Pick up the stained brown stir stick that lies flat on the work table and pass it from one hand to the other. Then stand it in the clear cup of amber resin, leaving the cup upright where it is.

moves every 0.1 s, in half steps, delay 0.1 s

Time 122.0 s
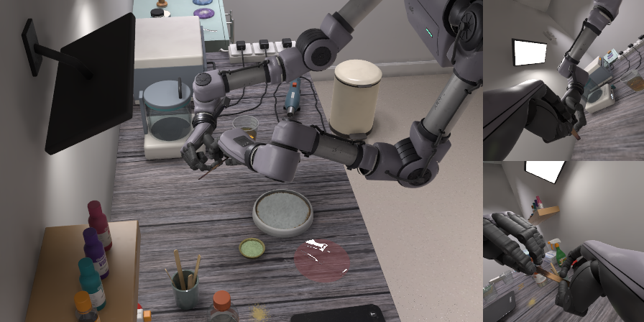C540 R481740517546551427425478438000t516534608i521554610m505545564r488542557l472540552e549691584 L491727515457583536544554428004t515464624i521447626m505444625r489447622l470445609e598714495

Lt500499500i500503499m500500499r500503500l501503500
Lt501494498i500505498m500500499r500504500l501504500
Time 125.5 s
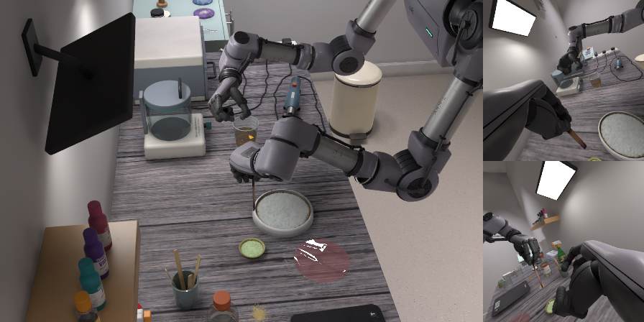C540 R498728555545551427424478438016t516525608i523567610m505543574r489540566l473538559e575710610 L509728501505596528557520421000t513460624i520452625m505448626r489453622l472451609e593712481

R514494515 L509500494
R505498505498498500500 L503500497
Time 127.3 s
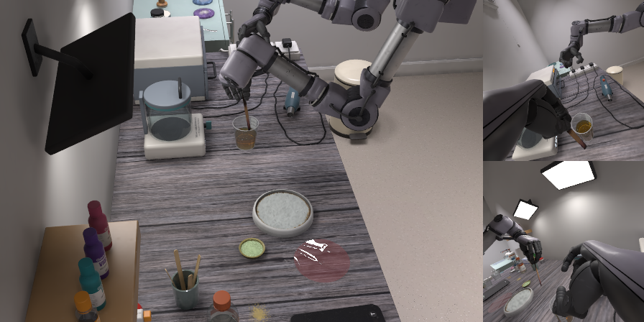C540 R512726651521550416409478464016t516525608i523567610m505543574r489540566l473538559e602711681 L503729591520596522530515406000t513460624i521451625m505448626r489453622l472451609e574711548

B500488490
hold
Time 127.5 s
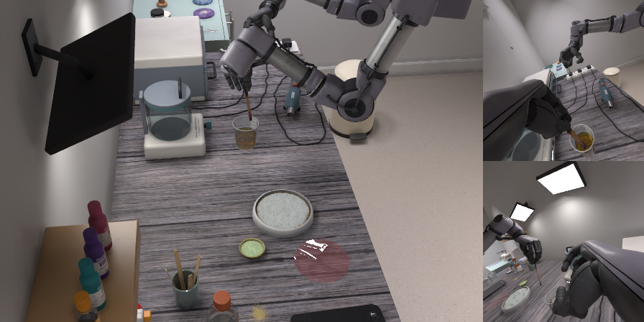C540 R515726661518550415408478467016t516525608i523567610m505543574r489540566l473538559e606711688 L504729601520596521527515405000t513460624i521451625m505448626r489453622l472451609e573711556

hold
hold
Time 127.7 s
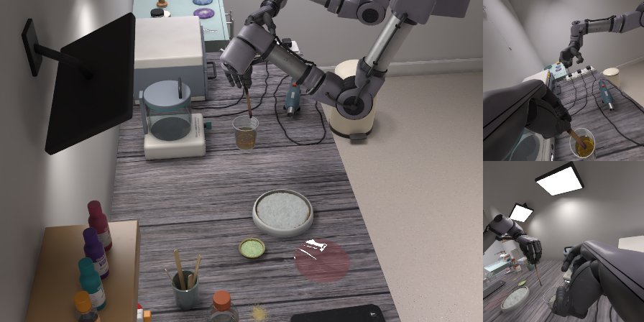C540 R516726662518550415408477468016t516525608i523567610m505543574r489540566l473538559e606711689 L504729602520596521527515405000t513460624i521452625m505448626r489453622l472451609e573711557

hold
hold
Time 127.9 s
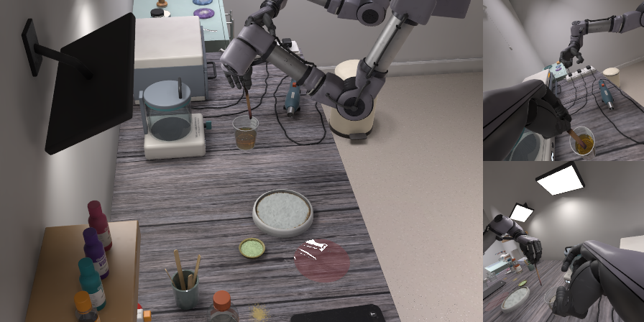C540 R515726661518550415408478467016t516525608i523567610m505543574r489540566l473538559e606711688 L504729602520596521527515405000t513460624i521452625m505448626r489453622l472451609e573711556

hold
L492510510502498501500
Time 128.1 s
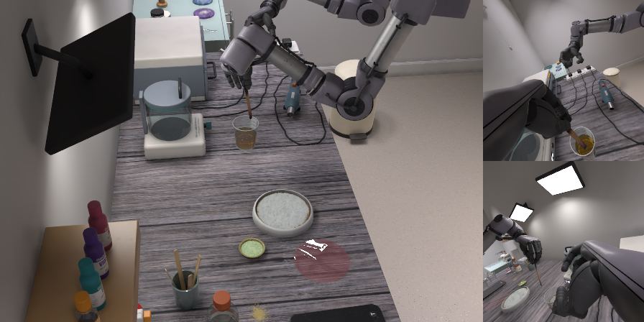C540 R515726661518550415408478467016t516525608i523567610m505543574r489540566l473538559e606711688 L504729602520596521527515405000t513460624i521452625m505448626r489453622l472451609e573711556

L484522520503496503500
L479538530503494503500
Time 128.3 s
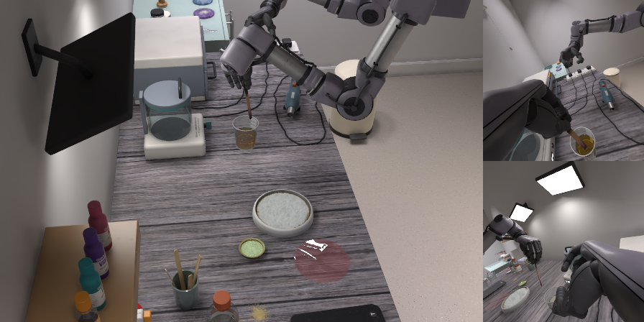C540 R516726661518550415408478467016t516525608i523567610m505543574r489540566l473538559e606711688 L503729602520596522527516405000t513460624i521452625m505448626r489453622l472451609e573711557

L478552534505494505500
L482562525503494505500t502495498i500504499
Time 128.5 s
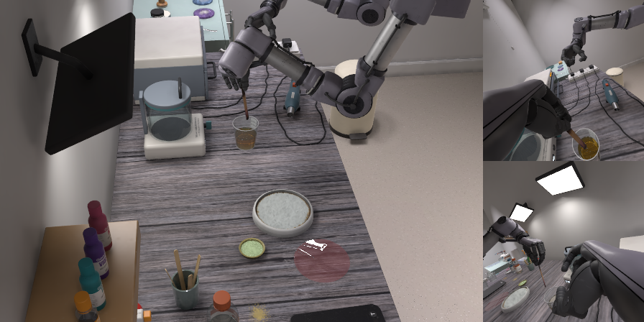C540 R516726661518550415408478467016t516525608i523567610m505543574r489540566l473538559e606711688 L501733606519595523529517406000t513460624i521452625m505448626r489453622l472451609e573711560

L487568516t502493498i500505499m500503499
L491570506500498502500t502492497i500506498m500503498
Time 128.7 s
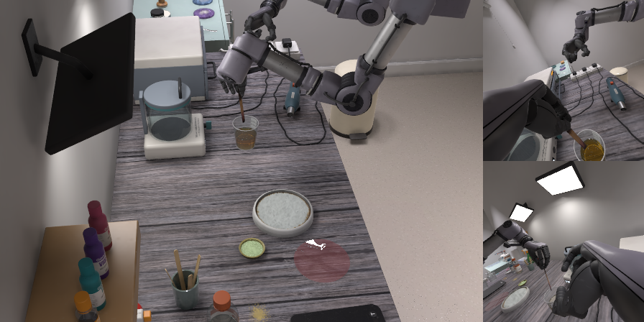C540 R515726662518550415408478467016t516525608i523567610m505543574r489540566l473538559e606711688 L499739609517595525531519407000t513460624i521451625m505448626r489453622l472451609e574712563

L494572501t502495499i500504499m500502499
L495564497t502494498i500504498
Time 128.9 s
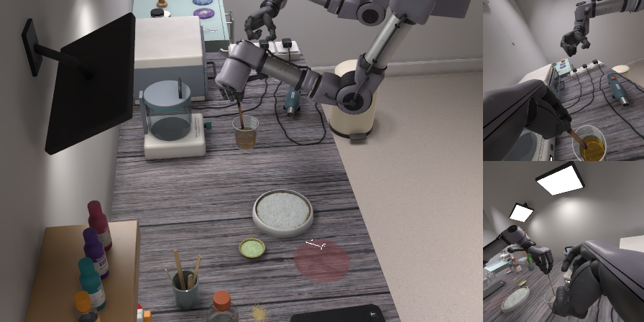C540 R516726662518550415408478467016t516525608i523567610m505543574r489540566l473538559e606711688 L498747610516595525531519407000t513460624i520452625m505448626r489453622l472451609e574712563

L495552495t503493498m500503499
L495538497t502495498i500503499m500502499
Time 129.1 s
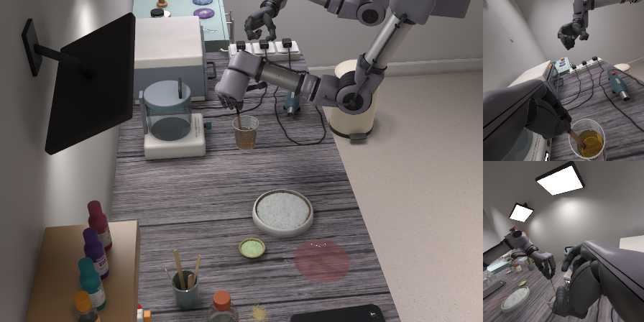C540 R516726662518550415408478467016t516525608i523567610m505543574r489540566l473538559e606711688 L497754609516595525531520407000t513461624i520453625m505448625r489453622l472451609e574712563

L497528497t503494498m500502499
L498518499
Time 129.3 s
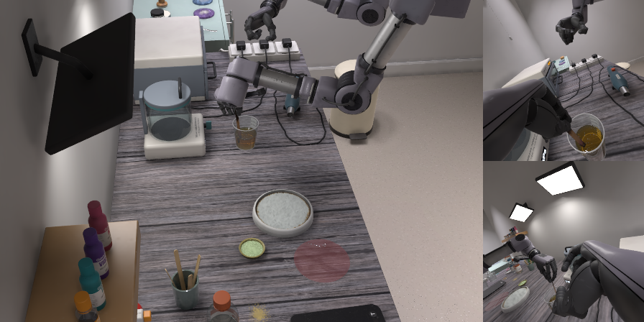C540 R515726662518550415408478467016t516525608i523567610m505543574r489540566l473538559e606711688 L497758609516595526531520407000t513461624i520454624m505449625r489453622l472451609e573711563

L498512499
L498506499
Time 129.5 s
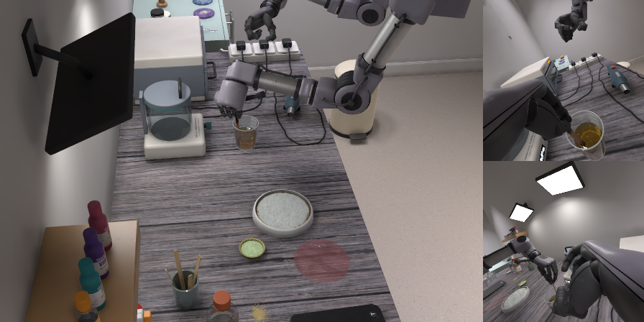C540 R516726662518550415408478467016t516525608i523567610m505543574r489540566l473538559e606711688 L496760609516595526531520407000t513461624i520453625m505449625r489453622l472451609e573711563

hold
hold
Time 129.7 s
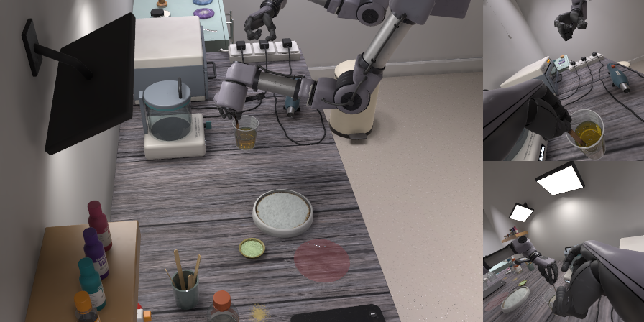C540 R516726662518550415408478467016t516525608i523567610m505543574r489540566l473538559e606711688 L496761609516595526531520407000t513461624i520453625m505449625r489453622l472451609e573711563

hold
Lt501497499i500502499
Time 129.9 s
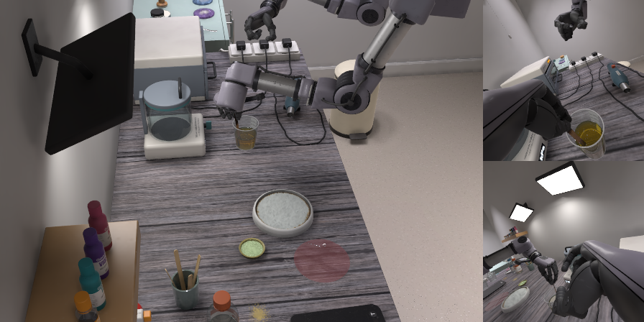C540 R516726662518550415408478467016t516525608i523567610m505543574r489540566l473538559e606711688 L496761608516595525531520407000t513461624i520453625m505449625r489453622l472451609e573711563

Lt500499500i500499500m500501500
Lt500501500m500499500r500499500l500499500
